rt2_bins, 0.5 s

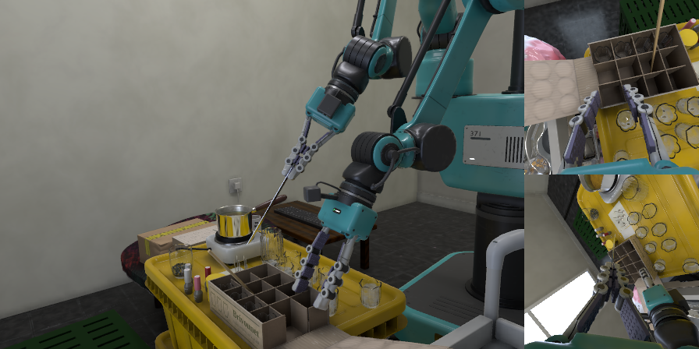R 660 -189 248, 52 -30 -80, -36 77 -52, 0. L 740 -75 68, 48 -17 -86, -21 -97 7, 47. Camera 1231 348 396, -66 -72 -19, -73 68 -5

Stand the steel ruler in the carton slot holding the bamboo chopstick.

0 128 140 122 120 128 201 255 128 128 128 128 128 128 154
